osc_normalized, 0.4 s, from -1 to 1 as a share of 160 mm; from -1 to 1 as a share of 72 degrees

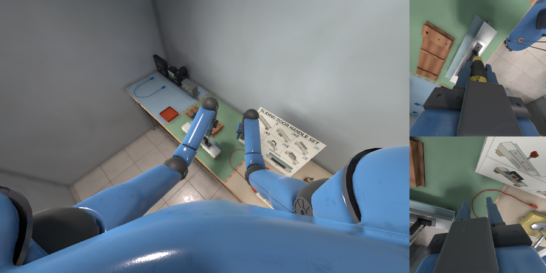R 541 -300 893, 0 0 -100, -33 -94 0, 40. L 539 -77 999, 0 0 -100, -89 46 0, 33. Base. Camera 98 -7 1684, 51 -5 -86, -10 -100 0

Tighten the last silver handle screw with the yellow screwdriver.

[0.000, 0.000, 0.000, 0.000, 0.000, 0.000, 0.14, -0.012, 0.002, -0.001, 0.005, -0.002, 0.651, 0.52, 0.000, 0.000, 0.000]
